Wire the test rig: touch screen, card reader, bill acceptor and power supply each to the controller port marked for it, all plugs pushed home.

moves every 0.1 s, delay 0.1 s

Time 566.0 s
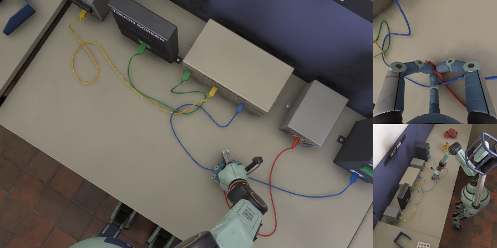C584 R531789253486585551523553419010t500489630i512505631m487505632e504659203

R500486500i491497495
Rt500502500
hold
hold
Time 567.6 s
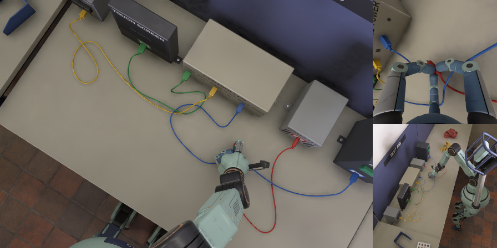C584 R540789261518585550471553421008t500491630i512503633m487505633e498658210

R508502510500516499500
R508504510500515499500
R508508510500510500500
R508510511
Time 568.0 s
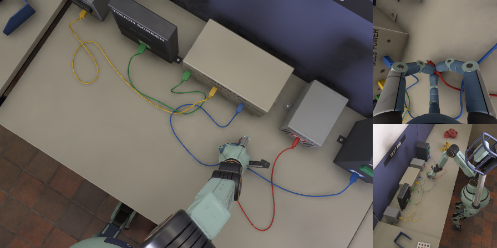C584 R543791265529585545454553429008t500491630i512503633m487505633e497661214

R506509507
R503506502i494499497m506498497
Ri498500499m502499499
Rt500499501i501500500m499500500
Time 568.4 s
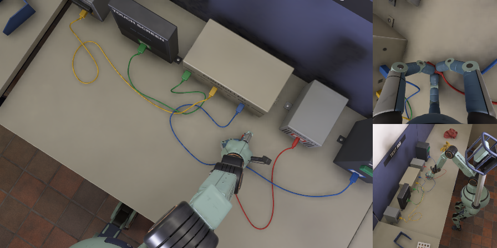C584 R545794268530584545453554430008t500491630i513504633m487506633e498664216

Rt500496501i503502500m497501500
Rm496502500
Rm498501499
Rt500498500m499500500
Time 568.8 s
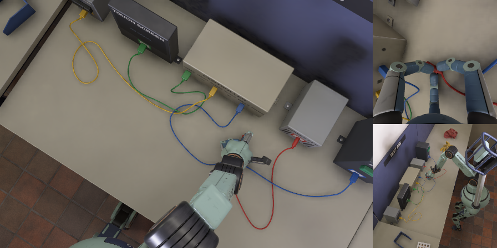C584 R545794268530584544453553430015t500487631i515505633m484507633e498664216

Rt500498501i501501500m500501500
Rt500493501i504504499m497503500
Rt500493502i504505500m497504500
Rt500494501i503504500
